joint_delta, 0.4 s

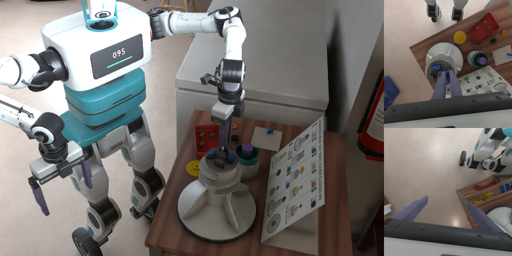R joints -16 121 9 122 112 -67 34, 357 -362 978, 0 0 -100, 0 100 0, 128. L joints 108 17 -102 70 -72 90 -113, 543 91 1031, 0 0 -100, -27 96 -1, 11. Torso joints 369. Base. Camera 1111 -635 1881, -53 54 -66, 70 71 2

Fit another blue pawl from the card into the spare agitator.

L483503494509488482501489 B500500500
